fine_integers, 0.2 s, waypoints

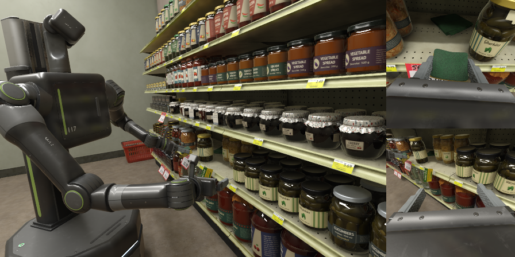R 591 73 90, 3 98 -21, 100 -3 0, 110. L 274 554 51, 69 60 -41, 65 -76 0, 69. Camera 869 -651 411, -40 90 -17, 92 39 -8
59128,7286,9039,-13855,-13441,-11270,10994,27368,55355,5066,-22102,-8224,-14314,6865

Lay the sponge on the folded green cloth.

59138,7284,9035,-13852,-13436,-11269,10994,27929,57579,4940,-22134,-8197,-14321,6802
